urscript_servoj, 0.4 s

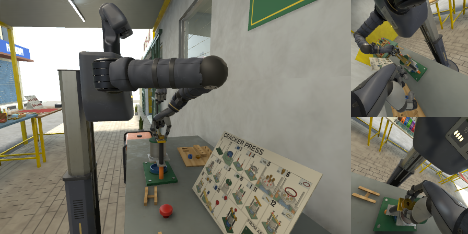R joints 93 28 -106 123 -58 67 97, 259 -52 231, 0 0 -100, -97 26 0, 23, tips 15 26 124, 25 64 125, 6 64 125, -10 40 60, -21 39 54. L joints 116 97 -107 124 128 -90 -76, 290 334 332, 0 0 -100, 30 95 0, 20, tips 16 -22 107, 17 -72 108, 6 -43 74, -10 -40 66, -21 -39 60. Torso joints 845. Base. Camera 162 -871 466, 20 97 -17, 98 -20 1
servoj([1.6144, 0.4958, -1.8555, 2.1422, -1.0209, 1.1737, 1.6997]) # right
rq_move(194) # right
set_thumb([0.015, 0.026, 0.124]) # right
set_index([0.025, 0.064, 0.125]) # right
set_middle([0.006, 0.064, 0.125]) # right
set_ring([-0.010, 0.040, 0.060]) # right
set_little([-0.021, 0.039, 0.054]) # right
servoj([2.0191, 1.6879, -1.8759, 2.1655, 2.2412, -1.5756, -1.3352]) # left
rq_move(202) # left
set_thumb([0.016, -0.022, 0.107]) # left
set_index([0.017, -0.072, 0.108]) # left
set_middle([0.006, -0.043, 0.074]) # left
set_ring([-0.010, -0.040, 0.066]) # left
set_little([-0.021, -0.039, 0.060]) # left
set_torso([0.845])
set_base([0.000, 0.000, 0.0000])

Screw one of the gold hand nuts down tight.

servoj([1.6314, 0.6085, -1.8862, 2.2259, -1.0888, 0.9920, 1.9469]) # right
rq_move(233) # right
set_thumb([0.018, 0.050, 0.116]) # right
set_index([0.022, 0.052, 0.121]) # right
set_middle([0.005, 0.053, 0.120]) # right
set_ring([-0.010, 0.040, 0.058]) # right
set_little([-0.021, 0.040, 0.052]) # right
servoj([2.0190, 1.6869, -1.8760, 2.1651, 2.2414, -1.5751, -1.3347]) # left
set_thumb([0.017, -0.022, 0.106]) # left
set_index([0.016, -0.072, 0.108]) # left
set_middle([0.006, -0.043, 0.075]) # left
set_little([-0.021, -0.039, 0.059]) # left
set_base([0.000, 0.000, -0.0001])
